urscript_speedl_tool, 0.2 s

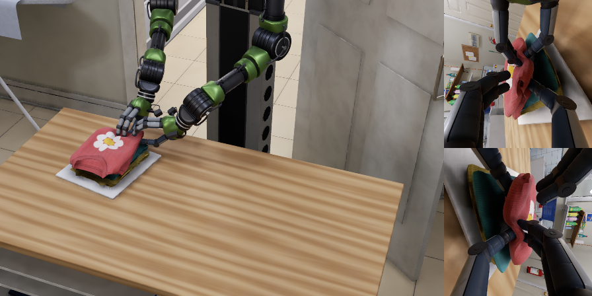R -313 1222 1787, -45 34 -83, -16 -94 -30, 0, tips 0 -8 144, 12 6 147, -12 5 148. L -256 1205 1752, -96 29 1, 29 94 16, 25, tips 0 22 146, 12 -21 146, -12 -21 147. Base. Camera 1293, 1 58 81, 100 -1 0

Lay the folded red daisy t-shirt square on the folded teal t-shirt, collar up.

speedl(in_tool([0.000, 0.000, 0.000, 0.00, 0.00, 0.00]), a=5) # right
rq_move(255) # right
set_thumb([0.000, 0.000, 0.000]) # right
set_index([0.000, 0.000, 0.000]) # right
set_middle([0.000, 0.000, 0.000]) # right
speedl(in_tool([-0.005, 0.006, -0.011, 0.00, 0.00, 0.00]), a=5) # left
rq_move(204) # left
set_thumb([0.000, 0.000, 0.000]) # left
set_index([0.000, 0.000, 0.000]) # left
set_middle([0.000, 0.000, 0.000]) # left
set_base([0.000, 0.000, 0.00])
